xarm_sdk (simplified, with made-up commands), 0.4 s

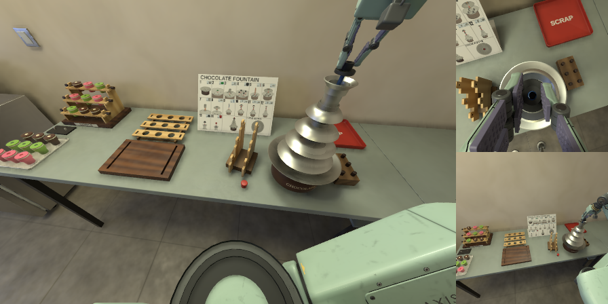R 676 -228 455, 46 -14 -87, -31 -95 -1, 21. Base. Camera 237 10 549, 70 9 -71, 12 -99 0
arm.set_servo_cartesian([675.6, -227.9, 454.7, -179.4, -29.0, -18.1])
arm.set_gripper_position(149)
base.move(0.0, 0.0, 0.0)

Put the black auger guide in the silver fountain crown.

arm.set_servo_cartesian([674.0, -228.7, 438.8, -179.4, -29.0, -18.1])
arm.set_gripper_position(82)
base.move(0.0, 0.1, 0.0)
